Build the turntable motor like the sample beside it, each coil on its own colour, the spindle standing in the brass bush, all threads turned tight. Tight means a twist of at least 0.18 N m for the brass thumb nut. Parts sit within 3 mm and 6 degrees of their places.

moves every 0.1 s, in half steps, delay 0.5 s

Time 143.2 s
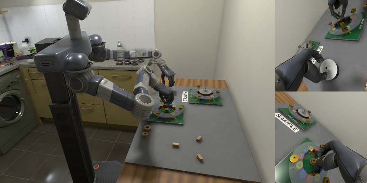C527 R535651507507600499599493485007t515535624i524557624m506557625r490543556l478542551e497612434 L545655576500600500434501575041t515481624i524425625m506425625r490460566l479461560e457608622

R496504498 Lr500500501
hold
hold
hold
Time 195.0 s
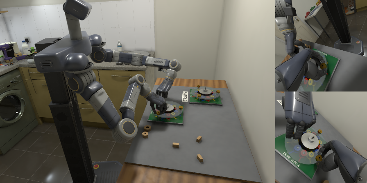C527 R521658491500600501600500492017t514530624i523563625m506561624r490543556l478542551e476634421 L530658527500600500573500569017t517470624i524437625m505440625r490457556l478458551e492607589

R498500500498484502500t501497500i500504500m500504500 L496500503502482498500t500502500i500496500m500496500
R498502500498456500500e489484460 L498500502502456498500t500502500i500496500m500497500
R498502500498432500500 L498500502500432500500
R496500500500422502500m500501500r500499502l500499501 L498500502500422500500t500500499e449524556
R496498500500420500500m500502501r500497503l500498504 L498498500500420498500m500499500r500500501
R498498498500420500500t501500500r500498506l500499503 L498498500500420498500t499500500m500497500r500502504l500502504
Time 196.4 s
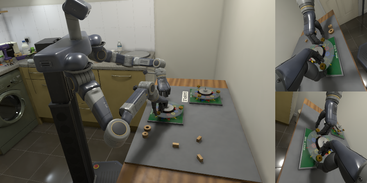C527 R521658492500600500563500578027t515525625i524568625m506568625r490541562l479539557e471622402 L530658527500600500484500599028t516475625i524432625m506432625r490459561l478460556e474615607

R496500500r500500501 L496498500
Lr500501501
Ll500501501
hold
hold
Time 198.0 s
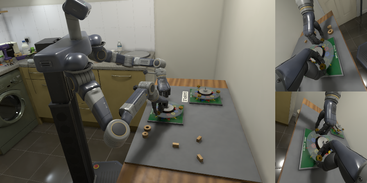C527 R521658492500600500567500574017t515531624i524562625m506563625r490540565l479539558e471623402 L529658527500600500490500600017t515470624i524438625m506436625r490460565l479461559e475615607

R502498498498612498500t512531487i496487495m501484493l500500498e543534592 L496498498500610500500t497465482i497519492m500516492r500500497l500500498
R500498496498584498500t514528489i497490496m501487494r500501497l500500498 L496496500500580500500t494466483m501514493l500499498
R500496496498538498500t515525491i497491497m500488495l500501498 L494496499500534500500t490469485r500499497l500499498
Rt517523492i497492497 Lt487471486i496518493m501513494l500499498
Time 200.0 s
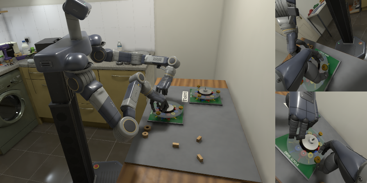C527 R522654492500600500600500503036t512521624i524572625m506572625r490541561l478539556e478632420 L530652528500600500566500575043t518483624i524425625m505424625r491461562l478461556e491606592

R539498511500436500500 L506492553500432500500r500499501e438506549
R539498511500436500500 L505494555500432500500l500500501e438504543
R539498511502436498500 L505496555500432500500e439508535
R539500511502436498500 L506498553502434500500e444508530
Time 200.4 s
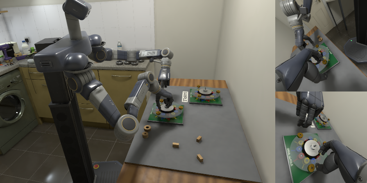C527 R531650495500600499585501553036t514521624i524572625m506572625r490540565l478539558e480623412 L532644541500600500518500598044t516483624i524424625m506424625r491460565l478461558e478606609

R539502511500434500500 L504502547502442500500e453504523
R539502511500434500500 L503504539500452500500e464502516
R539502511502436500500 L501502522500470500500
R537504509500436500500 L499500508500488500500
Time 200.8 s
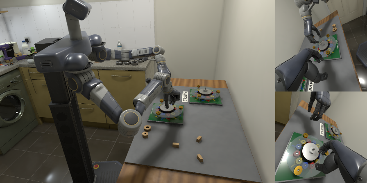C527 R540650497500600499550501586036t514521624i524572625m506572625r490540566l479539559e485617413 L533642553500600500466500594044t516483624i523424625m506424625r491460566l479461559e464607619

R533504508500442498500 L498498500
R527504507500452498500
R516502504500470498500
hold
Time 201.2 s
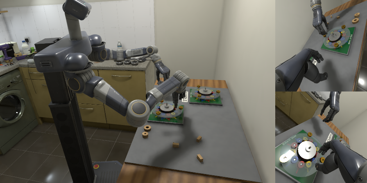C527 R550650500499600500503500600036t514521624i524572625m506572625r490540566l479539559e495611425 L535643562500600500435500576044t516483624i523424625m506424625r491460566l479461559e455608623

hold
R497500494500500500500
R498500496
hold
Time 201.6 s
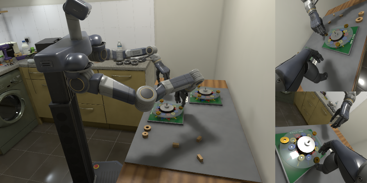C527 R556651502500600500469500595036t514521624i524572625m506572625r490540566l479539559e501605438 L535643562500600500434500575044t516483624i523424625m506424625r491460566l479461559e455608623

hold
hold
R496498498
hold
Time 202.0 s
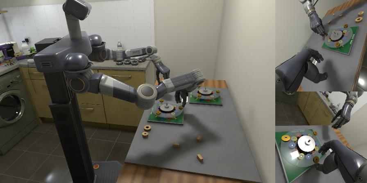C527 R556651502500600500467500594036t514521624i524572625m506572625r490540566l479539559e502604441 L535643562500600500434500576044t516483624i523424625m506424625r491460566l479461559e455608623

hold
L498498496
hold
hold
R496512498t501502500i500499500m500498500
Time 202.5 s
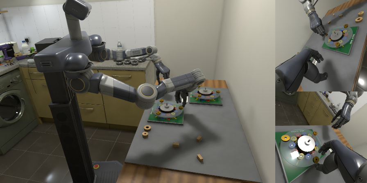C527 R556651502500600500467500594036t514521624i524572625m506572625r490540566l479539559e502604441 L535643562500600500434500576044t516483624i523424625m506424625r491460566l479461559e455608623

R498524498t501505500i500498500
R498526498t502516497i499493499m500492498r500500498l500500499
R498520498t500504499i500498499m500497499r499500500l500499500
R496510498t501513497i499493499m500493498r500500498l500500499
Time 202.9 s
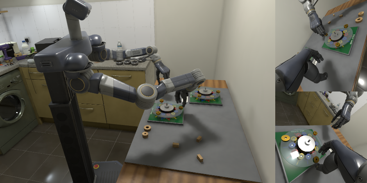C527 R556651502500600500467500594036t514521624i524572625m506572625r490540566l479539559e502604441 L535643562500600500434500576044t516483624i523424625m506424625r491460566l479461559e455608623

Rt499493502i501502501m500503501r500500501l500500501
R496500500t499493502
Rt500491502
Rt500503500i500496500m500496500
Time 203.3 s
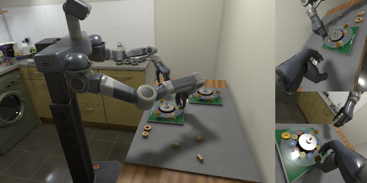C527 R556657502500600500467500595022t516530623i523567625m506567624r490540565l479539559e502606442 L535643562500600500434500576044t516483624i523424625m506424625r491460566l479461559e455608623

R498498498500502500500t500507500i500495500m500496500
R498498498500504500500t500508499i500494500m500495500
R496498498500504500500t500503499i500499500m501500500
R496500498500504498500t501510497i499497499m500497499r500500498l500500499
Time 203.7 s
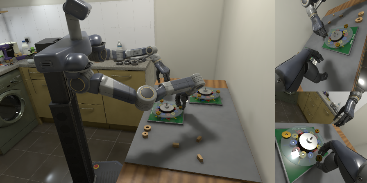C527 R556657502500600500467500594030t515523625i524569625m506569625r490540566l479539560e501606442 L535643562500600500434500576044t516483624i523424625m506424625r491460566l479461559e455608623

R496500500500506498500t502518494i498493497m500494497r500500497l500500497
R498498500500508500500t503523492i498490496m499491496l501500497
R498498500500512500500t503521493m499493497r500500497
R496496500502522500500t503521493i499489497m499493497r500500497l501501498
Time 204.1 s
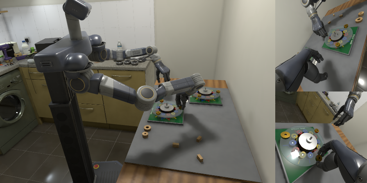C527 R556657502500600500469500595021t515528625i524564626m506564625r490540566l479539560e501606442 L535643562500600500434500576044t516483624i523424625m506424625r491460566l479461559e455608623

R496498500500552500500t503518495i499491498m500495499l501500498e478522447
R498498500500582500500t504521493i499490497m500494498r500500497l500500498
R496498500502592498500t504519494i498491497m500495498l500500498
R496498502502592498500t503515496i498492498m500496499r500500497l500500498e467536460
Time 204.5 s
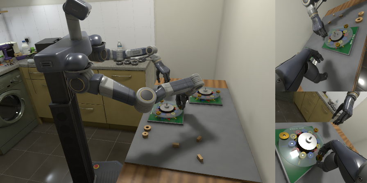C527 R556658502500600499476501597017t514531624i523564625m506562624r490540563l479539557e500608439 L535643562500600500434500576044t516483624i523424625m506424625r491460566l479461559e455608623

R496498502500592500500t504516495m500496498l500501498e469548490
R498498502500590500500t504517494i499491497m500495498r500501498l500501498
R498498502502588500500t504516495
R498498502500592500500t504515495i499492497m500496498r499501499l500501499
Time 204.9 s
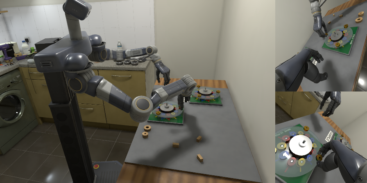C527 R556657501500600499528500596016t513531624i524563625m506562624r490540560l479540554e494614425 L535643562500600500434500576044t516483624i523424625m506424625r491460566l479461559e455608623

R498498502500598500500t505516495r499501499
R500498502500604500500
R500498502500610500500t505519494i498491497m500494498r500501499e530492588
R500498502498614502500t506520493r500502499e537472597
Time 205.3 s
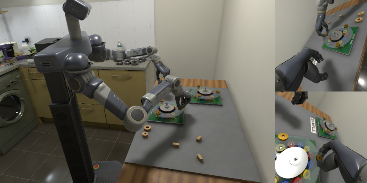C527 R556657502500600500577500564017t513531624i524563625m506562624r491541558l479541552e489621424 L535643562500600500434500576044t516483624i523424625m506424625r491460566l479461559e455608623

R500498500498616502500t506521493i498490497m500493498
R500498500498594500500
R498498500498548500500t506520493e510480550
hold
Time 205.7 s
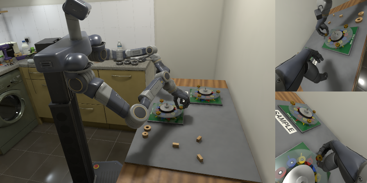C527 R556658502500600501599500483017t513531624i524563625m506562624r490542556l478541551e492624438 L535643562500600500434500576044t516483624i523424625m506424625r491460566l479461559e455608623

Rt507518494i499491497m500494497
hold
R500498500498498502500t503510498i499495499m500497499
R500498500498494502500t500501500i500499500m500500501
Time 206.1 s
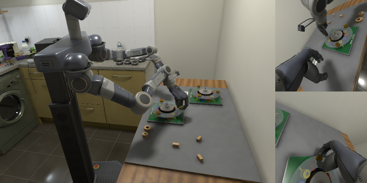C527 R556658502501600500569500427016t512531624i523563625m506562624r490543556l478542551e497619455 L535643562500600500434500576044t516483624i523424625m506424625r491460566l479461559e455608623

R500498500500474500500t499499500i500501500m500501500
R500498498500436500500t500498500i500503500m500503500
R498500498500408502500t500498500i500504500m500503500e484516413
R494500497500400502500i500502500m500502500
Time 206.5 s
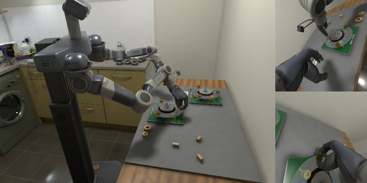C527 R556658502501600500569500427017t513531624i524563625m506562624r490543556l478542551e497618455 L535643562500600500434500576044t516483624i523424625m506424625r491460566l479461559e455608623

R495500495500400502500t500499499m500501500
R497500496500400500500e479500425
R498500498500402500500r500499502l500499502
R498498498500404500500t501499500i500501500m500501500r500497503
